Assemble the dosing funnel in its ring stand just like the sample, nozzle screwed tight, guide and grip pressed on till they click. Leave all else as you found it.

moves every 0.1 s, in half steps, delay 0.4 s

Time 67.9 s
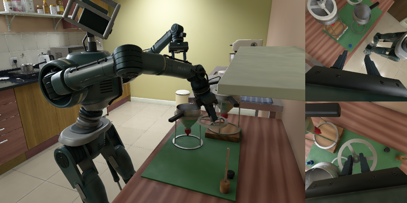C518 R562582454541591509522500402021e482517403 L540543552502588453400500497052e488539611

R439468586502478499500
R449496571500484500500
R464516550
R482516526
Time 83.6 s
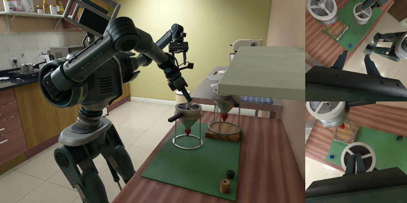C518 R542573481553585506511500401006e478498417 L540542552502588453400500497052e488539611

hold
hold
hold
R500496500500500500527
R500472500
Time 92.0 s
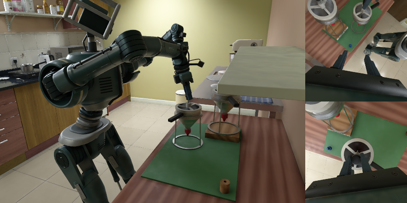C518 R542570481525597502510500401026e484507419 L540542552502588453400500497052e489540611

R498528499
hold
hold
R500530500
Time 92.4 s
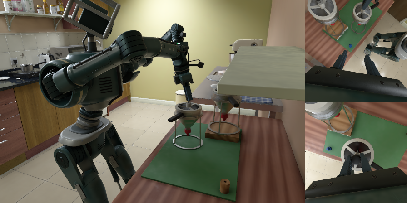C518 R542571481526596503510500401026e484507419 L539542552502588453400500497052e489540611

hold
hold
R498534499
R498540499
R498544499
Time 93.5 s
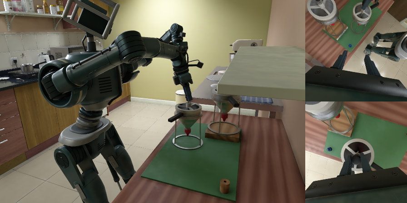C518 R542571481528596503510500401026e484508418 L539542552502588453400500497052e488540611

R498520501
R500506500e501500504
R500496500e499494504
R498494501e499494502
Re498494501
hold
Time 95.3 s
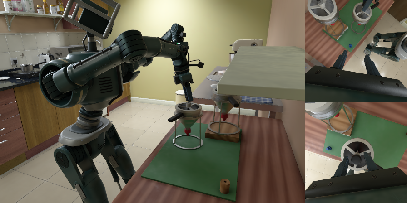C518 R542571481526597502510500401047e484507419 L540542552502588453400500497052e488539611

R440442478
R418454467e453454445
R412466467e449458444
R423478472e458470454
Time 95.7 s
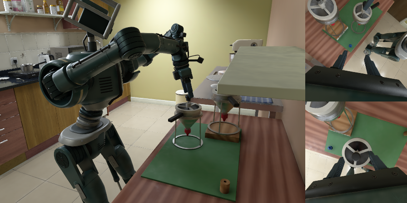C518 R540564480526597503510500401078e482505419 L540542552502588453400500497052e488539611

R445486480e470482467
R472494489
R491498496
hold
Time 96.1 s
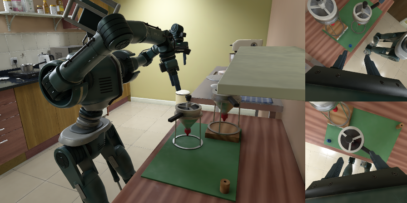C518 R524555474526596502511500401080e474496408 L539542552502588453400500497052e489540611

R500500500
hold
hold
hold
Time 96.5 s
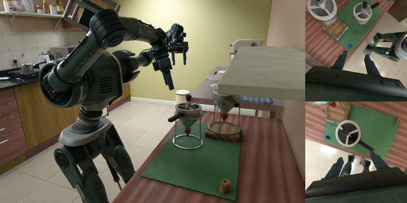C518 R518554472526597502510500401080e469494404 L540542552502588453400500497052e489540611

hold
hold
hold
hold
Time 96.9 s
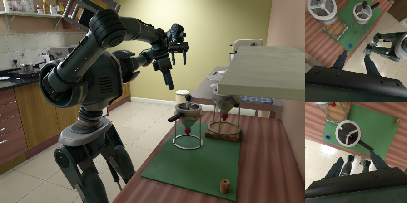C518 R518554472526597502510500401080e469494404 L540542552502588453400500497052e489540611

hold
hold
hold
hold
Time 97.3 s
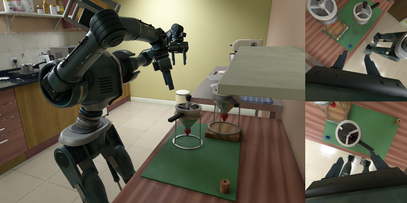C518 R518554472526597502510500401080e469494404 L540542552502588453400500497052e489540611

done
